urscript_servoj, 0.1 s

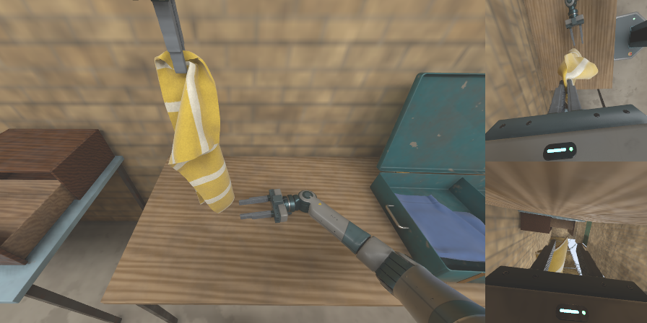R joints 31 28 -48 78 -51 61 -96, 556 0 89, -9 99 -9, -100 -9 0, 53. L joints 131 29 -91 94 116 -101 -23, 561 128 617, 21 0 -98, -98 0 -21, 7. Torso joints 772. Base. Head 0 42. Camera 139 0 724, 74 0 -67, 0 -100 0
servoj([0.5330, 0.4887, -0.8445, 1.3532, -0.8857, 1.0701, -1.6762]) # right
rq_move(149) # right
servoj([2.2902, 0.5057, -1.5964, 1.6366, 2.0281, -1.7582, -0.4019]) # left
rq_move(242) # left
set_torso([0.772])
set_base([0.000, 0.000, 0.0000])
set_head([-0.0001, 0.7316])

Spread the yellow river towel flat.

servoj([0.5609, 0.4631, -0.8535, 1.2925, -0.8805, 1.1238, -1.6951]) # right
rq_move(161) # right
servoj([2.2899, 0.5054, -1.5964, 1.6352, 2.0285, -1.7588, -0.4028]) # left
set_base([0.000, 0.000, 0.0003])
set_head([0.0012, 0.7340])
